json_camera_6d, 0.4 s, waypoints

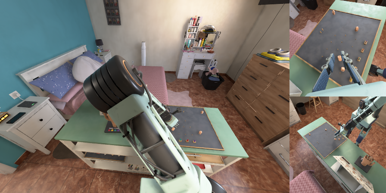R 218 196 727, 48 42 78, 58 52 -63, 27. Base. Camera 1543, 0 -76 -65
{"arm": {"position": [0.218, 0.196, 0.727], "rotation": [0.665, -0.747, -0.008, 0.576, 0.520, -0.631], "gripper": 0.027}, "base": [0.000, 0.000, 0.000]}

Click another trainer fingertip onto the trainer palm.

{"arm": {"position": [0.213, 0.228, 0.750], "rotation": [0.603, -0.788, -0.125, 0.566, 0.533, -0.629], "gripper": 0.027}, "base": [0.000, 0.000, 0.000]}
